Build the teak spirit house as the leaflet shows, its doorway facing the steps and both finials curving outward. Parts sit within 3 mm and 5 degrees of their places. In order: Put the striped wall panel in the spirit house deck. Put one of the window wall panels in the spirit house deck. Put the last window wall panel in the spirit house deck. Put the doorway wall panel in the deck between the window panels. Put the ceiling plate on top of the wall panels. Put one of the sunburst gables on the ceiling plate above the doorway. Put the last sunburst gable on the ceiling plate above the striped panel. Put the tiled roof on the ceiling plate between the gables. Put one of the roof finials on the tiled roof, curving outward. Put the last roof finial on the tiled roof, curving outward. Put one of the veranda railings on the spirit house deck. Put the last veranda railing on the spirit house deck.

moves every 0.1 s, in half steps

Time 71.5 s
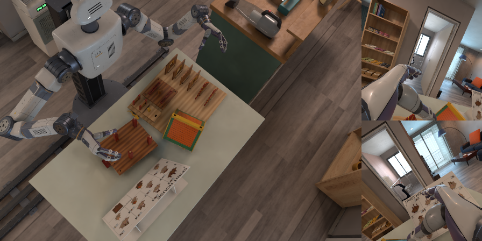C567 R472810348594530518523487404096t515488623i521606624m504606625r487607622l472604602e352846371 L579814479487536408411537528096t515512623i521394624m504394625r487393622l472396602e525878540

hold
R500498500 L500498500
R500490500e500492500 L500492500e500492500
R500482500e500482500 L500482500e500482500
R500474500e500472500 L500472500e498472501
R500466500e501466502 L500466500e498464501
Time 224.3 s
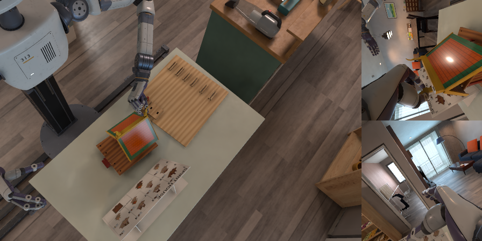C567 R425740293594530519524487404096t515488623i521606624m504606625r487607622l472604602e305775315 L499817388549558435578504563004t516468625i516441626m507456566r490459559l480462554e491768512

L500510500
L498512501
L500512500
L500512500
L500512500
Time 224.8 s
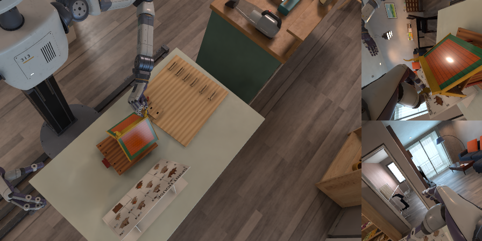C567 R425740293594530519524487404096t515488623i521606624m504606625r487607622l472604602e305775315 L499820388549558435578504562004t516468625i516441626m507456566r490459559l480462554e491769512

L500510500
L500506500
hold
hold
Lt500494498i501507498l499500500
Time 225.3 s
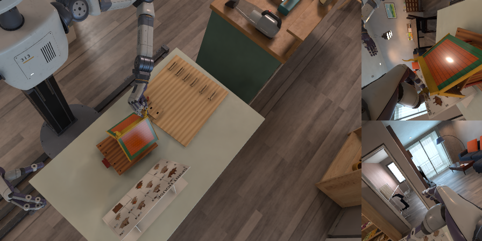C567 R425740293594530519524487404096t515488623i521606624m504606625r487607622l472604602e305775315 L499821388549558435578504562004t515468625i516441626m507456566r490459559l480462554e491769512

Lt500499500i500502500l499500500
Lt500502500i500498500l501500500
Lt500503500i499497500l501500500
Lt500506500i499492499m500500501r500500501l501500501
Lt500517500i499481499m500501503r500501503l500499503
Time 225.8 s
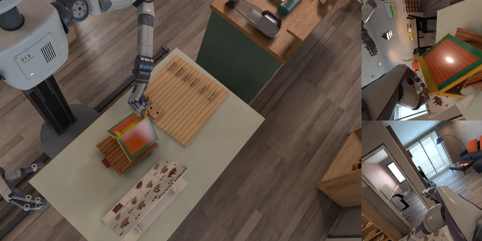C567 R425740293594530519524487404096t515488623i521606624m504606625r487607622l472604602e305775315 L499821388549558435578504562012t515473625i515436626m507456567r490459559l479462555e491769512

Lt500527500i499472499m500500505r500502503l500500503
Li500476500m500500505r500502503
Lt500513499m500500504r500501503l500500502
Li501496500m500500503
Lr500500502
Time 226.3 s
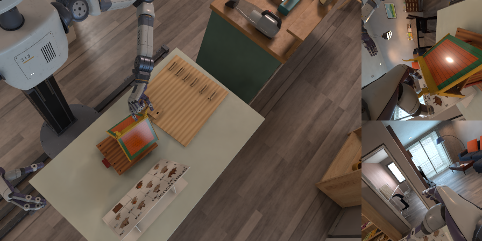C567 R425740293594530519524487404096t515488623i521606624m504606625r487607622l472604602e305775315 L499821388549558435578504562050t515498624i515409626m507457574r490461564l479462558e491769512

Ll500499501
L499498503r500499501
L491490511r500499501l500499501
L483486524501500502500
L473496540506498505500
L468516550509496510500
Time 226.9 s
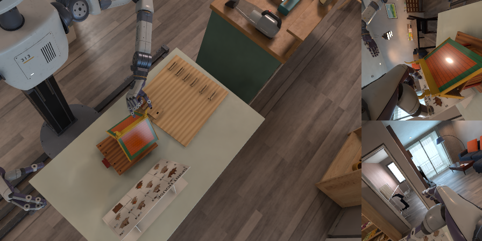C567 R425740293594530519524487404096t515488623i521606624m504606625r487607622l472604602e305775315 L495819393549560436578504563050t515498624i515409626m507456574r490460566l478461560e489765516

L466544557514492512500
L468566558519490515500
L472578557522490518500
L480580557522490518500
L491582557522490518500
